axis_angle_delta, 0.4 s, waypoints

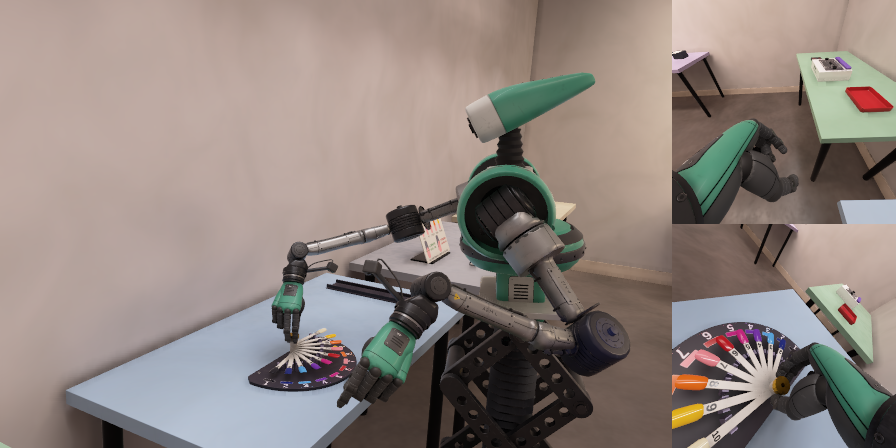R 535 56 73, -1 -1 -100, -13 99 -1, 23, tips 15 28 125, 24 66 126, 6 66 125, -10 41 65, -21 39 60. L 261 583 220, 54 1 -84, 5 -100 2, 21, tips 15 -22 124, 15 -72 125, 7 -44 74, -9 -40 66, -21 -39 60. Base. Camera 65 1428 677, 25 -95 -20, -96 -27 4

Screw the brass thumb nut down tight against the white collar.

right position: 0.0 0.0 0.0; rotation: 0.09 -0.30 -0.95 1.3; gripper: 0.7; thumb: 0.0 1.0 -0.3; index: -0.1 -0.8 -0.1; middle: 0.0 -0.8 -0.2; ring: 0.0 0.0 -0.3; little: 0.1 0.0 -0.4
left position: 0.0 0.0 0.0; gripper: 2.2; thumb: 0.0 0.0 0.0; middle: 0.0 0.0 0.0; ring: 0.0 0.0 0.0; little: 0.0 0.0 0.0
base: 0.0 0.0 0.0
